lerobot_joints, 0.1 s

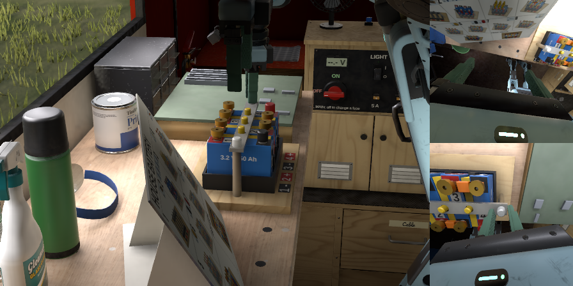R joints 135 31 -116 115 106 -71 61, 414 -122 149, 1 0 -100, 26 -96 0, 28. L joints 4 127 36 111 -51 92 -142, 375 339 345, 0 0 -100, 0 -100 0, 110. Torso joints 467. Base. Camera 228 1389 669, 16 -91 -39, -99 -17 -2
{"right_j1.pos": 135.2, "right_j2.pos": 31.2, "right_j3.pos": -115.5, "right_j4.pos": 115.5, "right_j5.pos": 105.9, "right_j6.pos": -70.7, "right_j7.pos": 61.3, "right_grip.pos": 25, "left_j1.pos": 3.6, "left_j2.pos": 126.5, "left_j3.pos": 36.3, "left_j4.pos": 110.8, "left_j5.pos": -51.1, "left_j6.pos": 91.8, "left_j7.pos": -142.0, "left_grip.pos": 100, "t1.pos": 467.1, "forward.pos": 0.0, "left.pos": 0.0, "turn_left.pos": 0.0}

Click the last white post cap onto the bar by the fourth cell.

{"right_j1.pos": 135.6, "right_j2.pos": 31.2, "right_j3.pos": -115.2, "right_j4.pos": 115.6, "right_j5.pos": 106.4, "right_j6.pos": -71.1, "right_j7.pos": 61.4, "right_grip.pos": 25, "left_j1.pos": 3.7, "left_j2.pos": 126.5, "left_j3.pos": 36.3, "left_j4.pos": 110.8, "left_j5.pos": -51.1, "left_j6.pos": 91.9, "left_j7.pos": -142.0, "left_grip.pos": 100, "t1.pos": 467.1, "forward.pos": 0.0, "left.pos": 0.0, "turn_left.pos": 0.0}
